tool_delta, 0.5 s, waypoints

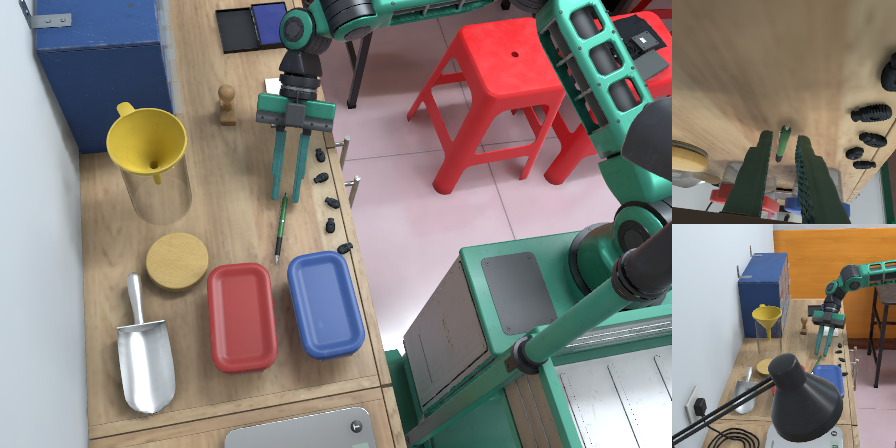R 24 972 544, -7 65 -76, 100 0 -9, 24. Camera 997, 10 89 45, 99 -12 0

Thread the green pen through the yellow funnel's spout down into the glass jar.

R506500507499499501476
